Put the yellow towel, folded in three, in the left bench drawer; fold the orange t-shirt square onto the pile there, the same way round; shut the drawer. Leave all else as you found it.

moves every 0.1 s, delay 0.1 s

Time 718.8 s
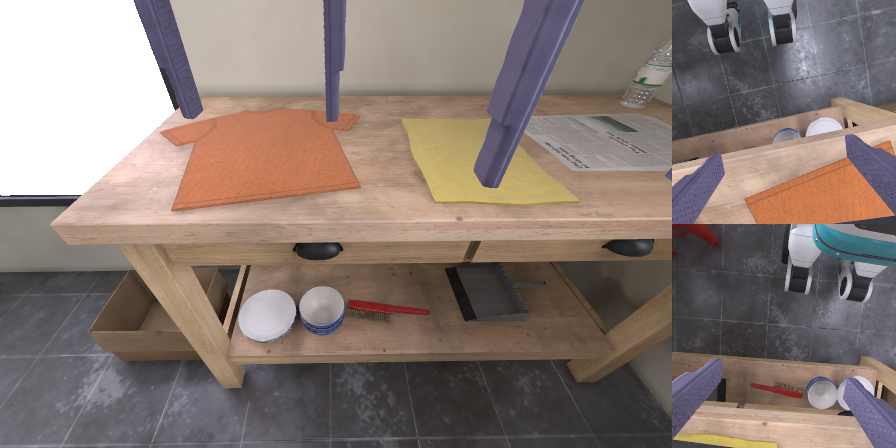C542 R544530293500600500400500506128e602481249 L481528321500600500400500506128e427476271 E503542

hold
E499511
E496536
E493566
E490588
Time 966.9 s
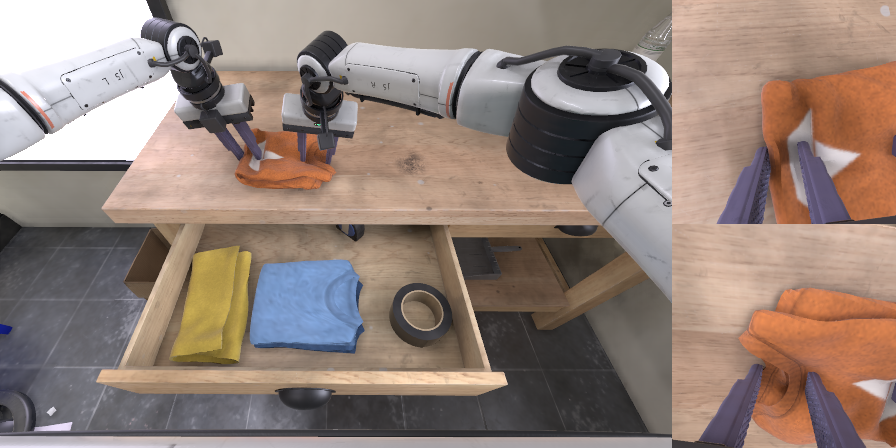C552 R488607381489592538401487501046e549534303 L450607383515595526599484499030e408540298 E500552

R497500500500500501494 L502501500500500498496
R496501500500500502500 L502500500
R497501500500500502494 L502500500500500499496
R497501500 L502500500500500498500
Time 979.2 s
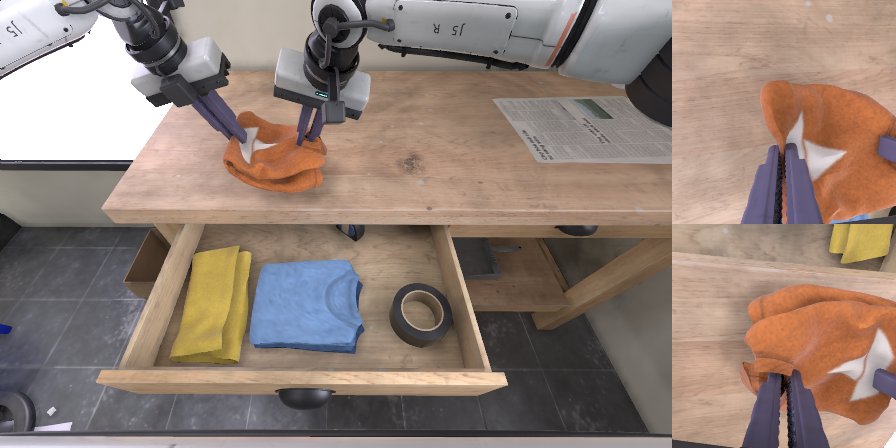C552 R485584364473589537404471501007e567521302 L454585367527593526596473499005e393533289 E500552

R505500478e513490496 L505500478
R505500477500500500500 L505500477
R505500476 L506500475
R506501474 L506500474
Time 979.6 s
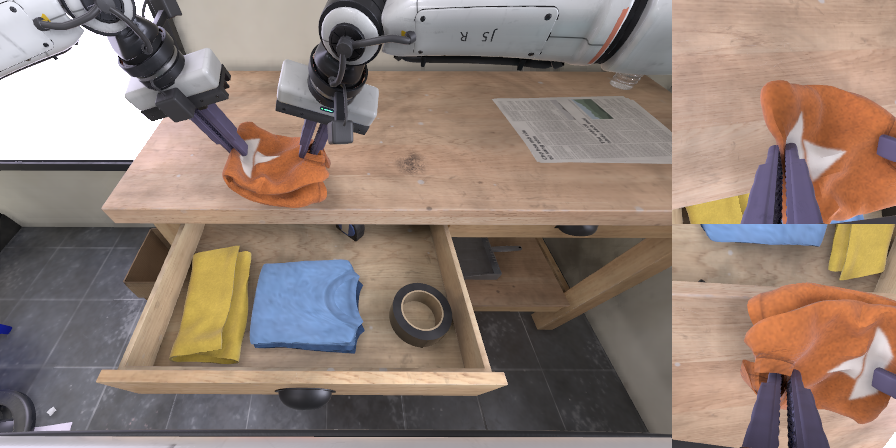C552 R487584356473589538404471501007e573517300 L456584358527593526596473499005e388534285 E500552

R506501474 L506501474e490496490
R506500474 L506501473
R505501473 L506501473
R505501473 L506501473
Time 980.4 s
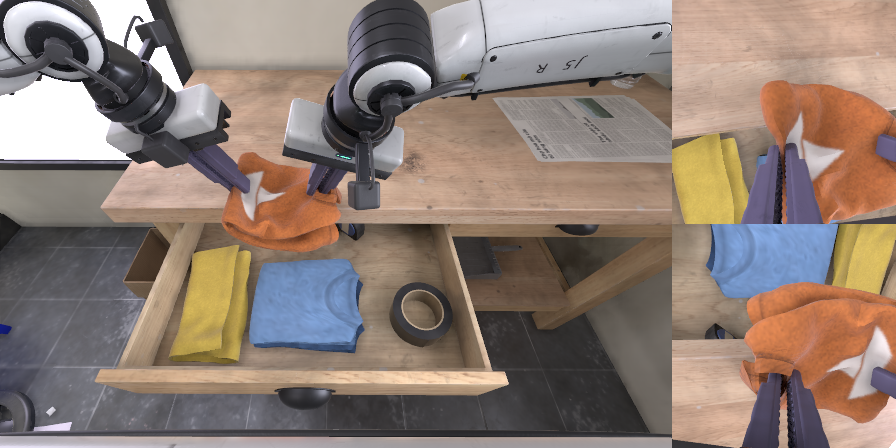C552 R492584333473589538404471501007e583513296 L461585334527593526596473499005e380532277 E500552

R505502476 L506502476
R504503477 L505503476
R504506477 L504505477
R504511478 L504511478
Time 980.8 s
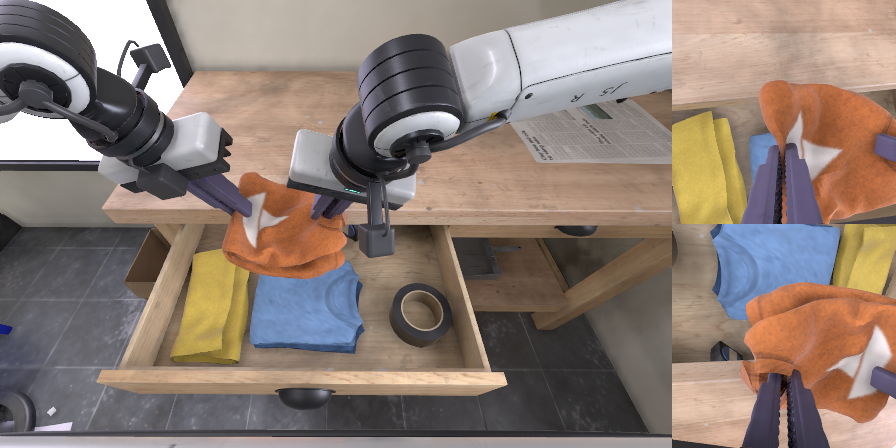C552 R494587320473589538404471501007e585512295 L464587322527593526596473499005e378533274 E500552

R505517479 L505517479
R504521483 L504521483
R502523488 L502522488
R501523493 L501522493
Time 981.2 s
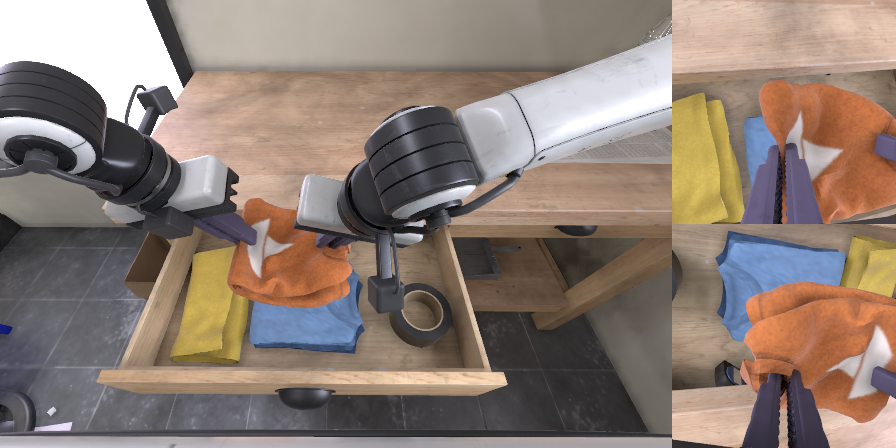C552 R495593313473589538404471501007e586514296 L465593315527593526596473499005e376535273 E500552

R501522496 L501522497
R501521497 L501522498
R500521498e496511504 L501522498
R500521499e494511503 L500521498
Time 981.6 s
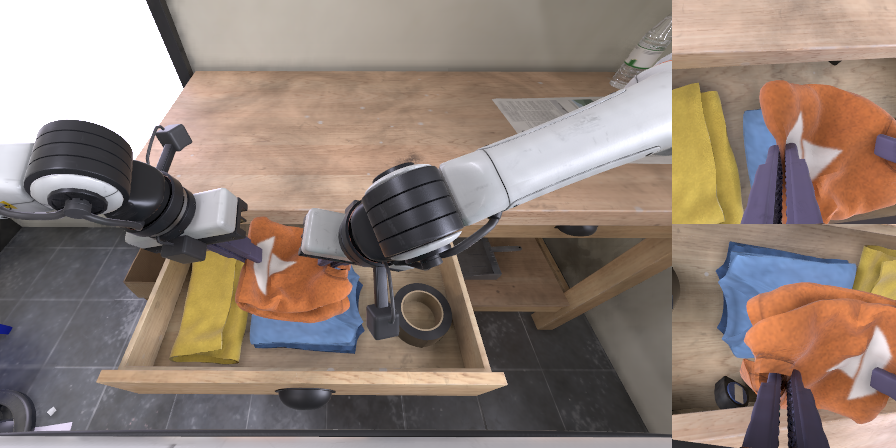C552 R496604310473589538404471501007e584520298 L466604312527593526596473499005e376540272 E500552

R500521499e496513503 L500520499e500507499
R501520499e498514503 L500520500e500506500
R501519500e498513503 L500518500e501505501
R500517500 L500517499e501507500
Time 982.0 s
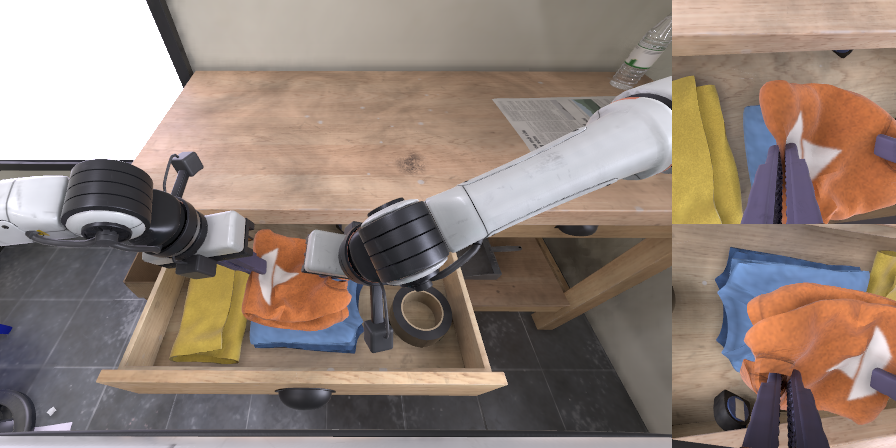C552 R496613310473589538404471501007e582525299 L466613312527593525596473499005e376543272 E500552

R500514500 L500515500
R500509500 L500509500
hold
hold
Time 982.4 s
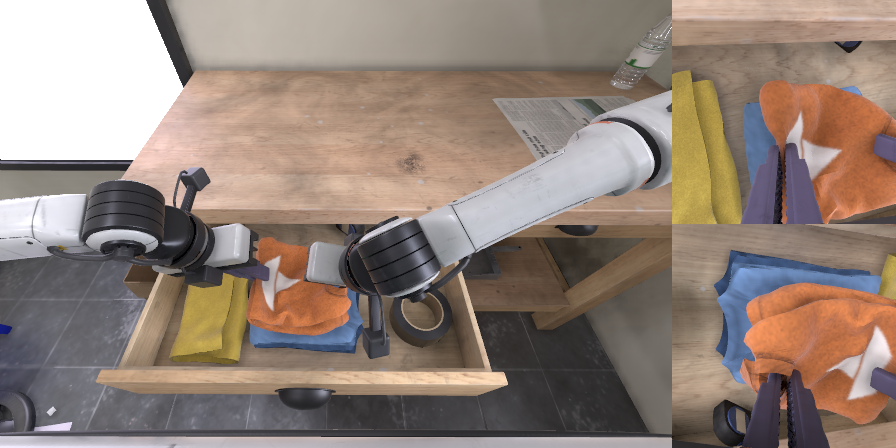C552 R496618310473589538404471501007e582530300 L466618312527593526596473499005e377546272 E500552

hold
hold
L500500500
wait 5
R500502499 L500502499
R500504498 L500504498
R500506497 L500505497
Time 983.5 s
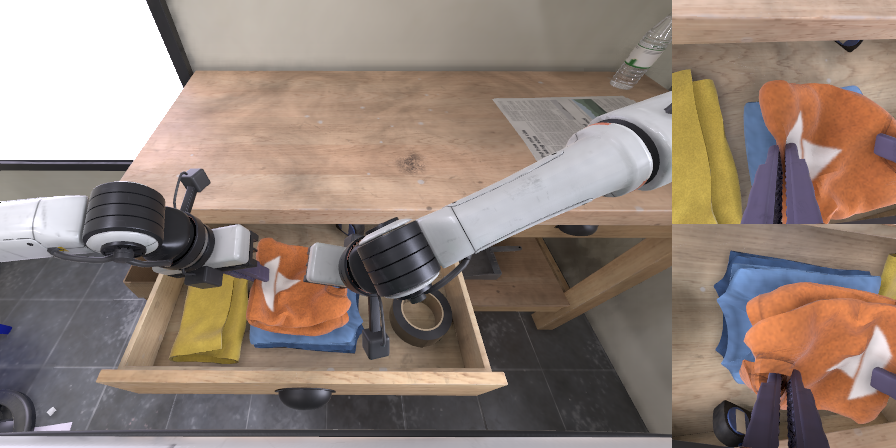C552 R496619310473589538404471501007e582530300 L466619312527593526596473499005e377546272 E500552

R500506497 L500506496
R500507497 L500507497
R500507497 L499507497
R500508498 L499508498
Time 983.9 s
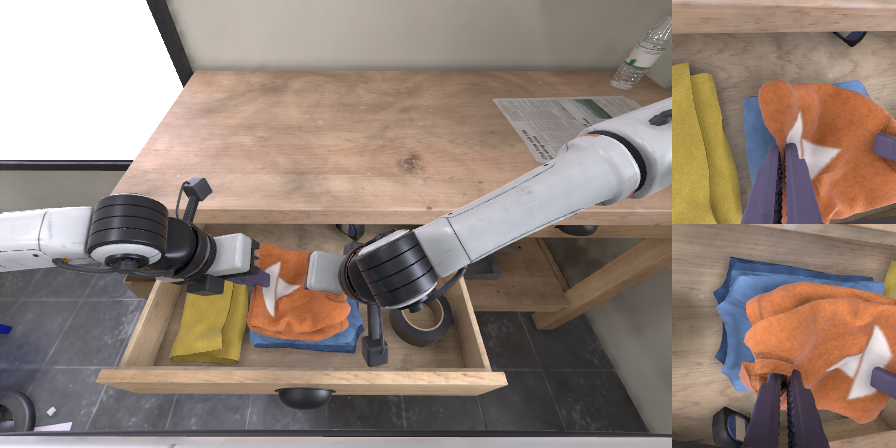C552 R496622309473589538404471501007e581532300 L466622310527593526596473499005e377547272 E500552

R500508498 L500508498
R500508499 L501508499
R500509500 L500509500
R500509501 L500509500
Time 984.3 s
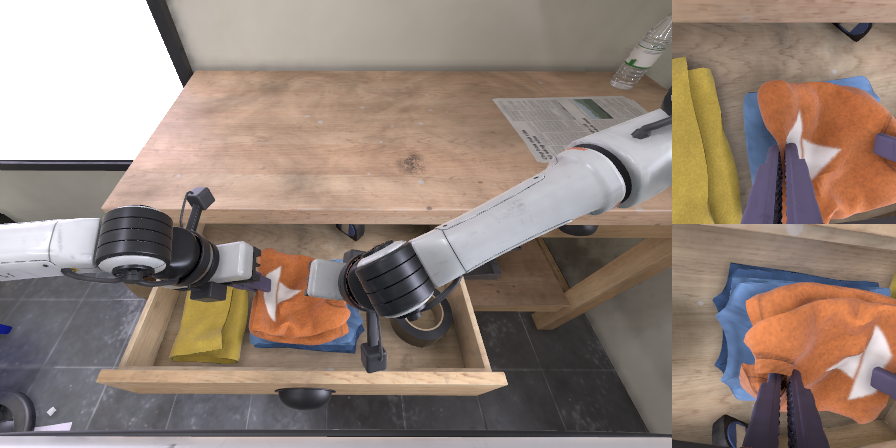C552 R496625308473589538404471501007e580535301 L466625309527593526596473499005e377549271 E500552

R500509501 L500509501
R500508502 L500508502
R500508503 L500508502
R500508502 L500508502
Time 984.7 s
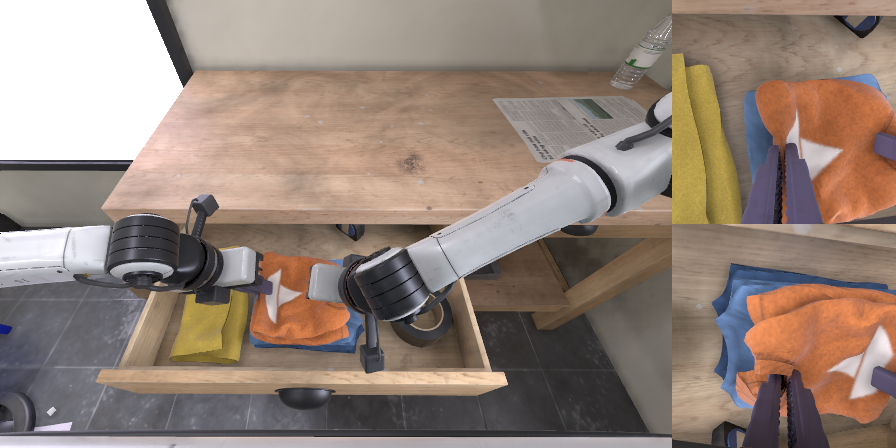C552 R496629309473589538404471501007e580538301 L466629310527593526596473499005e377551271 E500552

R500508502 L500508502
R500508502 L500508502
R500507501 L500508501
R500507500 L501507501
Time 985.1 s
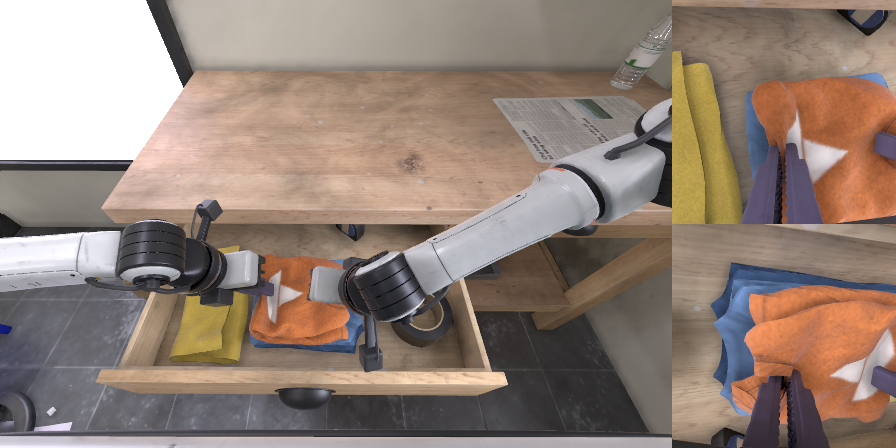C552 R496633310473589538404471501007e580540301 L466633311527593526596473499005e378553272 E500552

R500506501 L501506501
R500506501 L500505500
R500506501 L499505500
R500505500 L499506500
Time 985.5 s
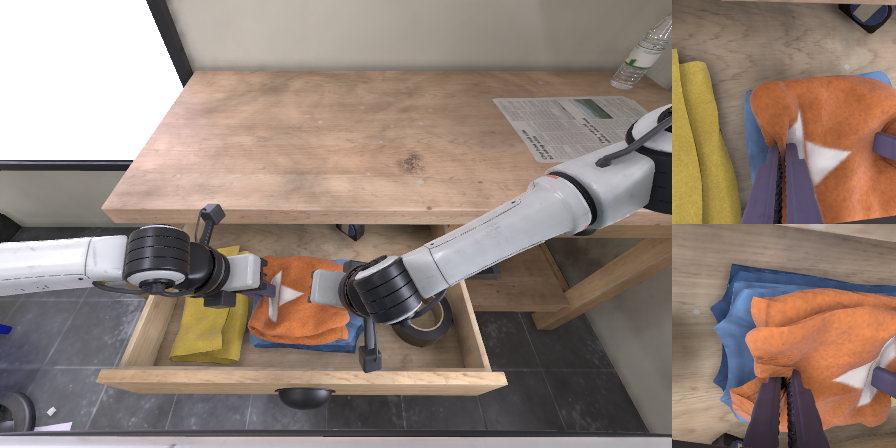C552 R496635310473589538404471501008e579542301 L466635311527593526596473499005e378554272 E500552

R500504500 L499506500
R500504500
hold
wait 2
R501500500500500497515 L499501500499500500510e500495502
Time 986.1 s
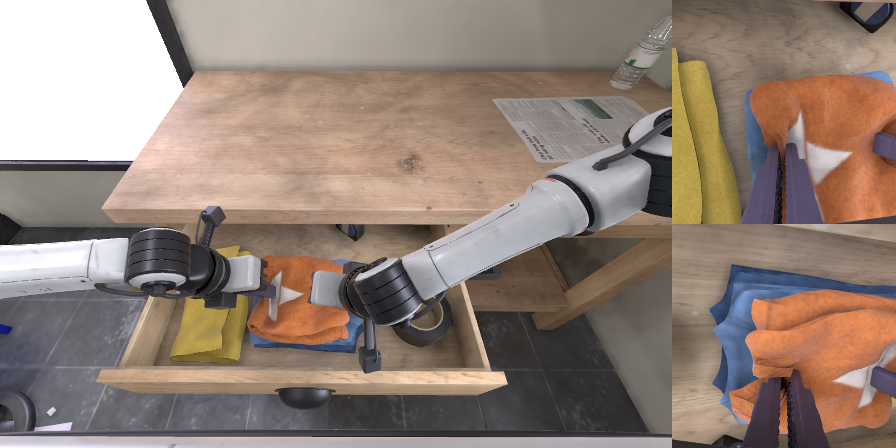C552 R496636310473589538404471501008e579543301 L466636311527593526596472498005e378555272 E500552

R503498500500500495522 L499498500499500500516e499495501
R504499500500500494500 L497499500500500502500e501498502
R504499500500500493525 L497500500500500503518
R504499501500500494500 L498499500500500504500
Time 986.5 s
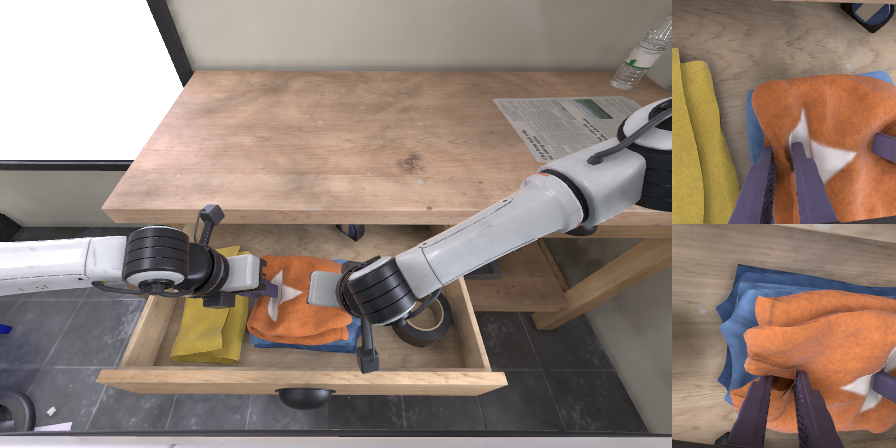C552 R497636310477590538403475501022e577541301 L466635311527593526596472499018e378553272 E500552

R504499501500500495507e491493502 L497499500500500505505
R504500500500501496500e492493502 L497500500500500505500
R504500500500501497507 L497500501500500504505
R504500500499500497500 L497500500500500503500
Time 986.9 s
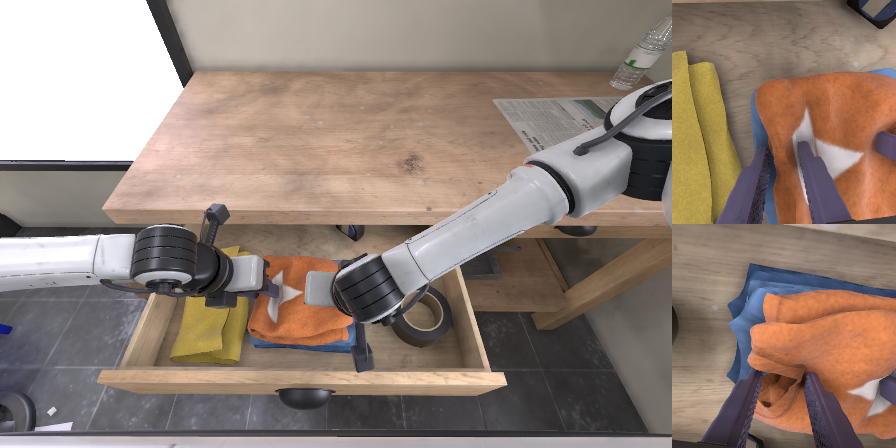C552 R499635310486591538401484501044e572539302 L464636311520594526598480498031e380553275 E500552

R504500500500500498507 L497500500500500503505
R504500500500500498500 L497500500
R504500500500500498508 L497500500500500502506
R504500500500500498500 L497500500500500502500
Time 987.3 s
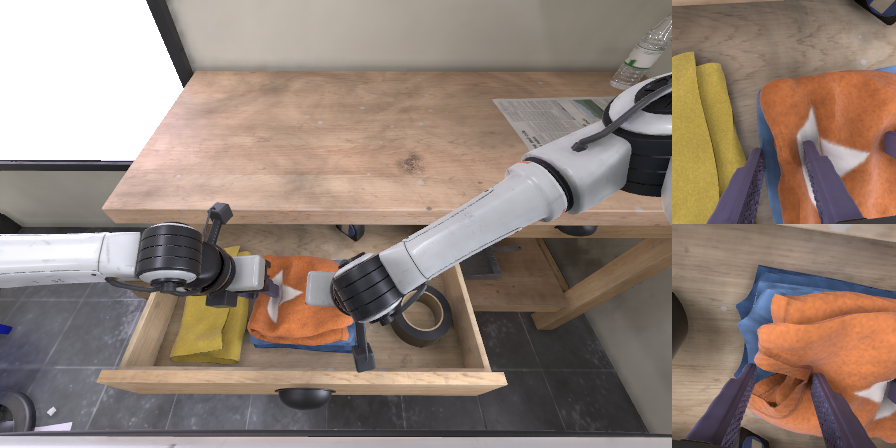C552 R500635310489592538401488501058e572538303 L463635311516595526599484498041e381553276 E500552

R504500500500500498507 L497500500500500502505
R504500500 L497500500500499502500
R504500500500500499507 L497500500500500502505
R504500500 L497500500
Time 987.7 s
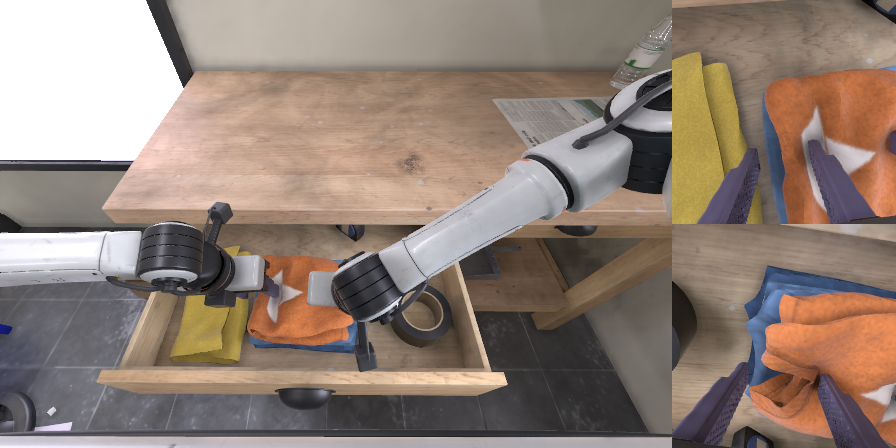C552 R502635310491592538401490501073e572537303 L462635311513596526599487499052e382553276 E500552

R504500500500500499500 L497500500500500501500
R504500500 L497500500
R504500500 L497500500500500501500
hold
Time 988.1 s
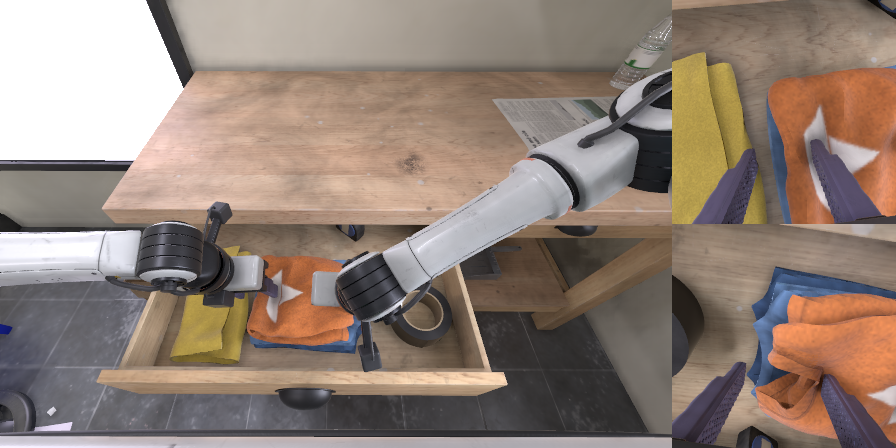C552 R504635310492592538400491501080e572536302 L460635311512596526599488499057e381553276 E500552

hold
R500500500
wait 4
L500502500
R500500500500500499497 L500503500
L500504500500500501500
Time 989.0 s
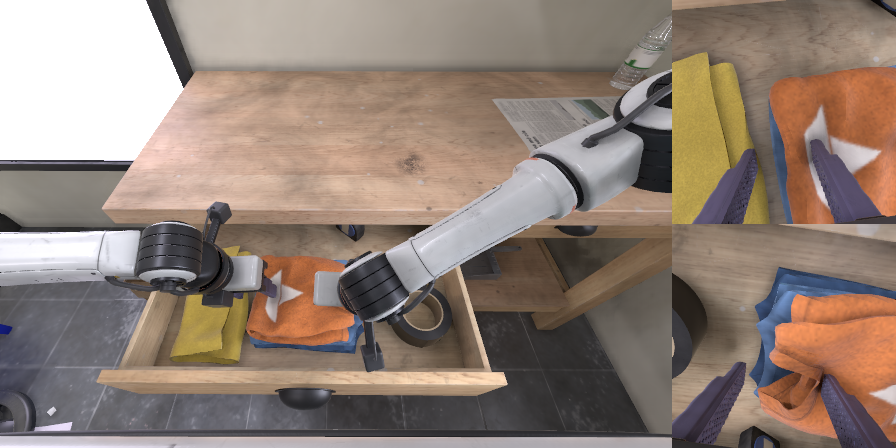C552 R505635310492592538400491501080e573536302 L460635311511596526599489499057e381553276 E500552

R500500500500500500500 L500504500
R502500500500500501492
R503500500500500501490
R504500500
